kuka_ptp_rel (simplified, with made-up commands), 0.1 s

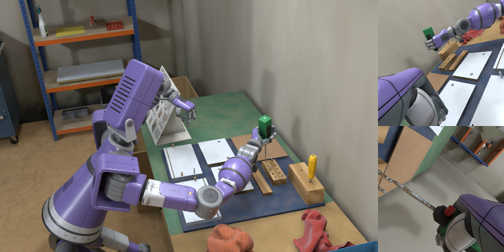R joints 104 18 -68 71 72 -6 -94, 755 75 1037, 98 20 3, -20 98 3, 0, tips 14 44 120, 18 57 120, 3 48 121, -12 52 119. L joints 33 68 33 120 96 -83 -7, 425 331 1003, 10 -14 -98, -82 55 -17, 0, tips 21 -43 81, 18 -44 123, 6 -44 74, -10 -40 66. Torso joints 337. Base. Camera 135 -1438 1999, 14 86 -49, 98 -20 -6

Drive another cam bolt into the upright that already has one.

R: PTP_REL {A1 1.39, A2 -1.11, A3 -0.47, A4 -1.61, A5 0.04, A6 -2.24, A7 0.44}
